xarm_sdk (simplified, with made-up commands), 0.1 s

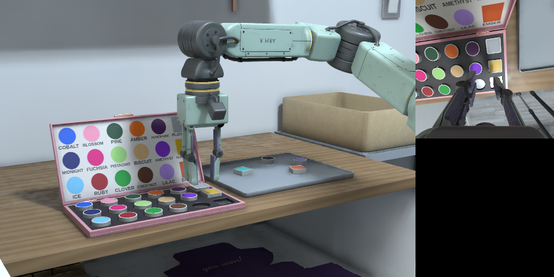R 571 283 66, 0 0 -100, -17 -99 0, 35. Base. Camera -332 812 345, 84 -50 -20, -52 -86 -1
arm.set_servo_cartesian([571.3, 282.5, 66.4, -179.7, -0.1, -9.6])
arm.set_gripper_position(246)
base.move(0.0, 0.0, 0.0)

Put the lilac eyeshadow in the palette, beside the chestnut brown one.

arm.set_servo_cartesian([592.0, 229.1, 66.4, -180.2, 0.1, -14.6])
arm.set_gripper_position(274)
base.move(-0.2, -0.2, 0.0)
